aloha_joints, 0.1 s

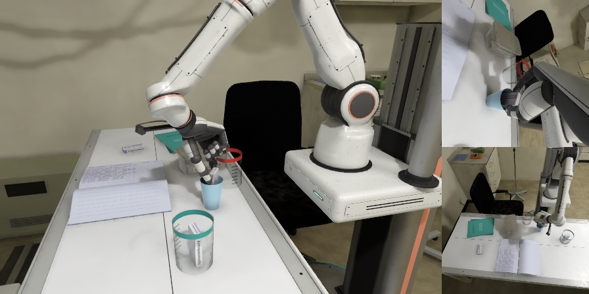R joints 4 26 113 -53 92 96, 420 -117 121, -30 17 -94, -49 -87 0, 25, tips 21 33 177, 22 97 178, 9 62 103, -14 57 91, -30 55 82. Torso joints 510. Camera 591 715 540, -22 -90 -37, -97 24 0
[0.071, 0.446, 1.981, -0.927, 1.597, 1.671, 0.18, 0.021, 0.033, 0.177, 0.022, 0.097, 0.178, 0.009, 0.062, 0.103, -0.014, 0.057, 0.091, -0.030, 0.055, 0.082, 0.510]

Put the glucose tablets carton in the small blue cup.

[0.072, 0.439, 1.981, -0.930, 1.604, 1.665, 0.18, 0.021, 0.033, 0.177, 0.022, 0.097, 0.178, 0.009, 0.062, 0.103, -0.014, 0.057, 0.092, -0.030, 0.055, 0.082, 0.510]
